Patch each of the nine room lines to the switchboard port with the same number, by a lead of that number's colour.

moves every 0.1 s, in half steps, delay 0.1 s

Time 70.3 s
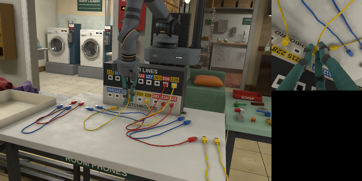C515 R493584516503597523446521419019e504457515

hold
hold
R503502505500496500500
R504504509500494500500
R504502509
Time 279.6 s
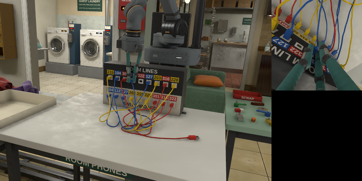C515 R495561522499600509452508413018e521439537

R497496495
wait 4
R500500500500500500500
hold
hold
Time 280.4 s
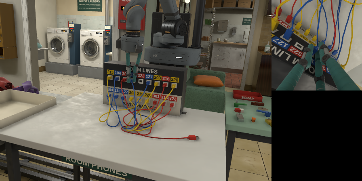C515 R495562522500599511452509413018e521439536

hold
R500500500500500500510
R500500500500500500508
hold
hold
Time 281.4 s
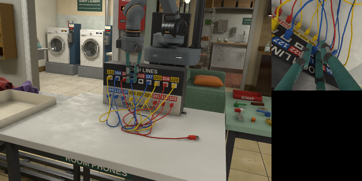C515 R495560521499599510452509413026e522439536

R536476432500510498504
R556488425498520498500
R566496425498530500500
R565500431500534500500
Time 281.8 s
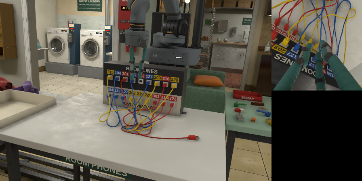C515 R501554507500599510445509417031e528439532

R562500436500534498500
R556502441498534498500
R554500443498536498500
R553500446498536498500
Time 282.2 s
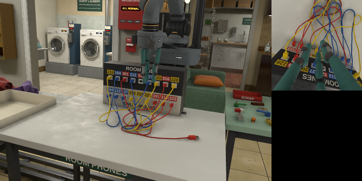C515 R516555491504599510423509437030e535444523

R551500446498534498500
R549502448498534498500
R549502448498536498500
R548508449498536500500
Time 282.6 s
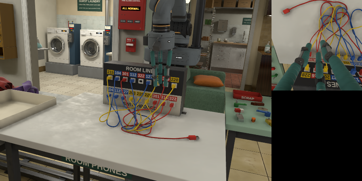C515 R528555479507599509409510460030e540447517

R548518449498536500500
R546528449498536498500
R542540450498534498500
R539554454498534498500
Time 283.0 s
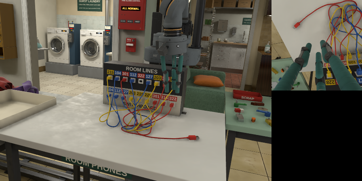C515 R538559468510599506402511486030e544454509

R536564457498534500500
R534572460498534500500
R531576462498530500500
R528568465498522500500
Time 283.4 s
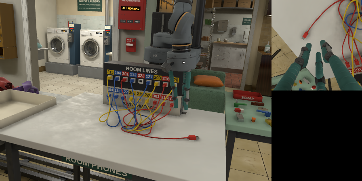C515 R546574459512599504401512512030e547467501

R523556470498514500500
R517542479
R509530486
R504514493
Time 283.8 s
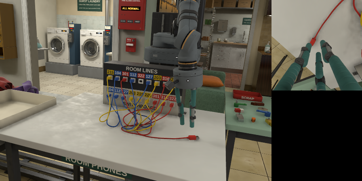C515 R551585453512599503403512521030e549474497

R501504496498500500500
hold
hold
R500508500500502500500
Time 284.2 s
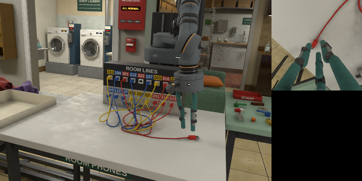C515 R551587452513599502403512521030e549476496

R498518500500504498500
R498524500500506498500
R498524500500506500500
R500522498500504500500
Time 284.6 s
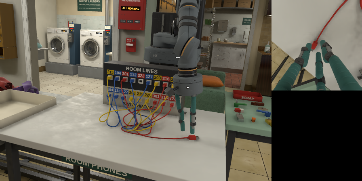C515 R551591452513599502404513524030e548479495

R500518500
R498516498
R498514500
R500510500
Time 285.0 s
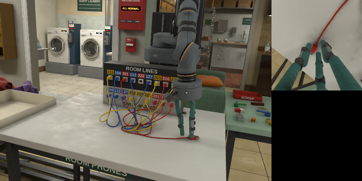C515 R551595452514599502404513525030e548482494

R500508500
hold
R500502500500500500479
R500500500500498500500
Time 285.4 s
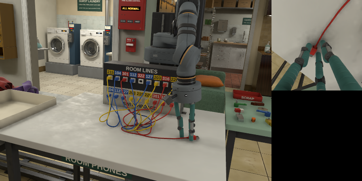C515 R551596452514599502404513525030e548483493

R500500500500494500500
hold
hold
hold
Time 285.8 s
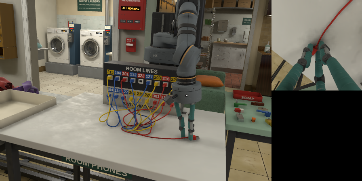C515 R551596452513599502403513522021e548483493

hold
hold
hold
hold
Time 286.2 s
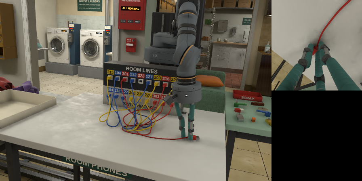C515 R551596452513599502403513522019e548483493

R500478502
R497452503500498500500
R494426507502488500500
R493412513502478500500
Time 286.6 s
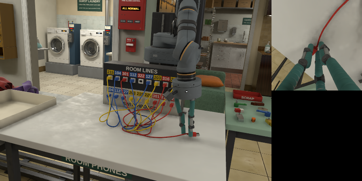C515 R550591452513599502403513522019e548479495

R491410514502470498500
R489414514502466498500
R487422513502464498500
R486430517502464500500
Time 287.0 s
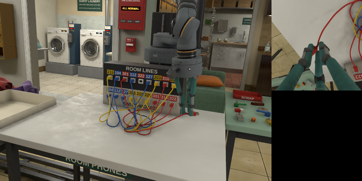C515 R548572455513599505401513501019e547466500

R482438525500464500500
R474448531500466500500
R469460538502466498500
R464472543502464498500
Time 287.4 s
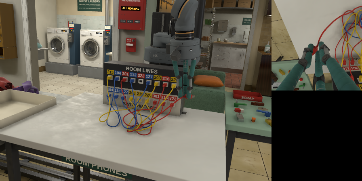C515 R543557461511599508405513472019e544455507

R459484546502464500500
R458492550502466500500
R457498552502466500500
R455500551500466500500
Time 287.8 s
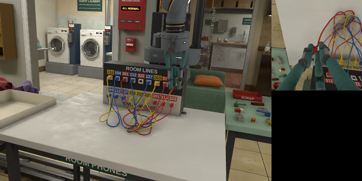C515 R535554471509599511416513448019e540449513

R453500553500466500500
R452498557502466500500
R449498562502464500500
R444500565502466500500
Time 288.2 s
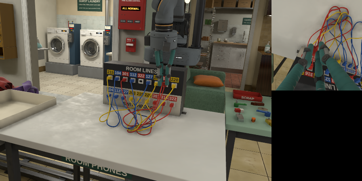C515 R524553484506599513433514427019e536444519

R438500572502472500500
R436500576502476500500
R436502574502486500500
R441508569
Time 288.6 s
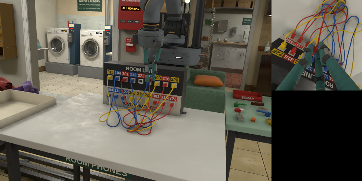C515 R511553500503599514449514415018e529440528

R455520555
R470532540
R488532526
R498524516
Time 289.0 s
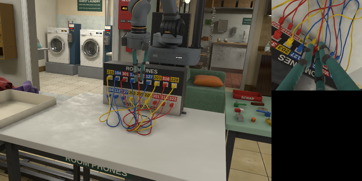C515 R502558510503599515450514415018e524440530

R502512509
R501504504
hold
hold
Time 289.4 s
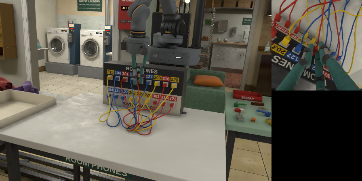C515 R502561513503599515450514415018e522441529

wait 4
R502502502
R505504505498498502500
R504504509
R504500511
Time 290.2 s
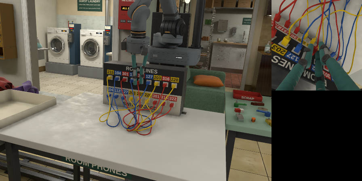C515 R503562513502599514450513414018e523440530

R504500509
R504500509500498498500
R504500509
R504500509500498500500
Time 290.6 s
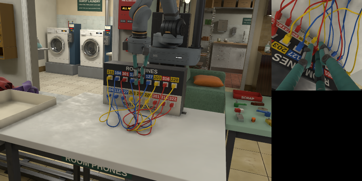C515 R504562515502599514451513414019e523440531

R506500512502498498500
R508500512
R507500514
R509500516
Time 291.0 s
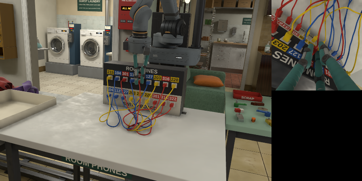C515 R504562517502599514452513413018e524439532

R508500518502500498500
R510500521e509502504
R511500525
R512500527504500499500
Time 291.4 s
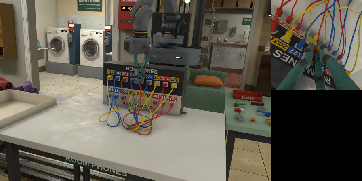C515 R504562518501599512453512413018e526439534

R511500523
R511502525
R512502527
R513502532
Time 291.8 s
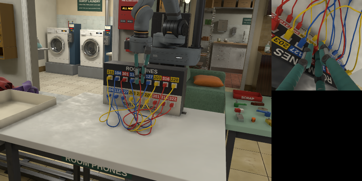C515 R505561518500599512453511412018e526438534

R515502534
R514502536
R516502538
R501496506500500500500
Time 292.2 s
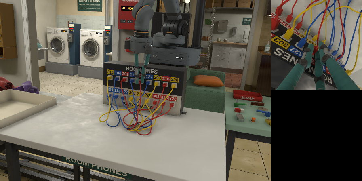C515 R505561518500599511453509412018e527438535

hold
hold
hold
hold
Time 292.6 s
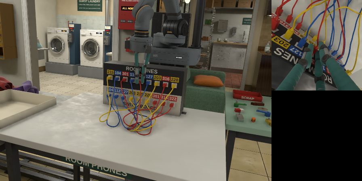C515 R505561518500600509453508412018e527438535

hold
R500498502
R497498495
hold
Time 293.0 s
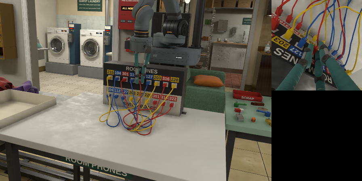C515 R504561518500600510453509412018e527438535

hold
hold
hold
R500500500500500500500
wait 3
R500500500500500500510
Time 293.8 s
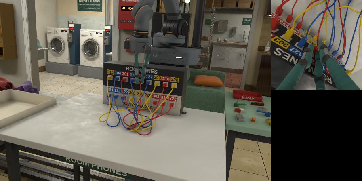C515 R504561518500599511453510412018e526438534

R500500500500500500508
hold
hold
hold
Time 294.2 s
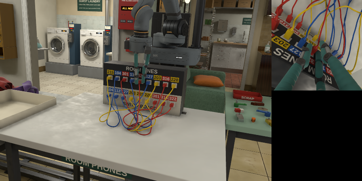C515 R504561518500599511453510412026e526438534

hold
R494478482498500502500
R488454464498500502540
R485438449500500500540
R479432438500500498540
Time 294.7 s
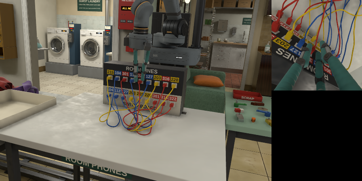C515 R503556514499600510453508412028e528437535

R474434424500500498540
R472440416500500500540
R475450420500500500540
R477460429500500500540
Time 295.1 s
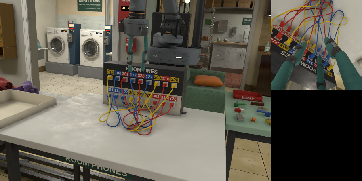C515 R498542499499599510453509412060e527438532

R480468442498500500540
R487476458498500500540
R493488478498500500540
R497496493500500500532
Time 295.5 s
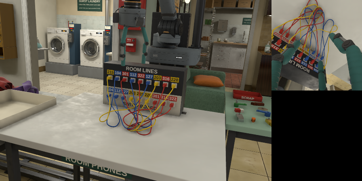C515 R493534486500599511453509412096e523441526

hold
hold
hold
hold
